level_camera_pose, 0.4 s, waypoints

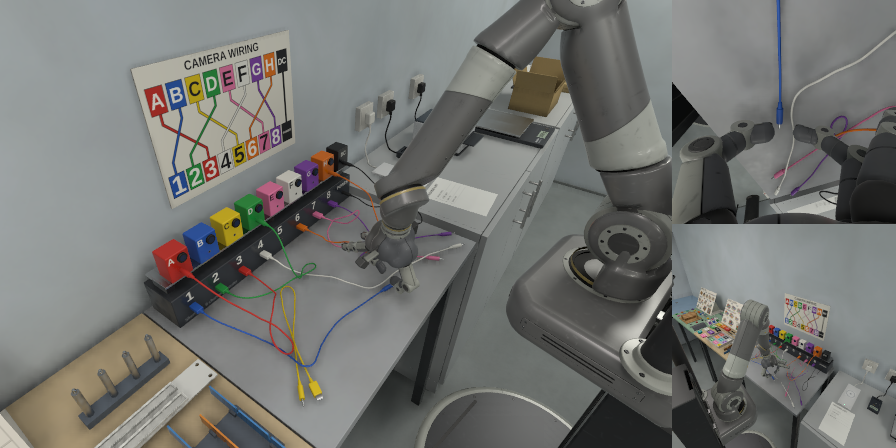R 129 665 678, 2 98 21, -60 -16 79, 22, tips 0 -24 158, 30 125 157, 0 21 160, -30 124 158. Base. Camera 1558, 0 60 80, 100 -1 0
R532666419502598521440484579022t500500500i500500500m500500500r500500500 B500500500

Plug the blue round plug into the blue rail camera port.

R532676419502598521440484578021
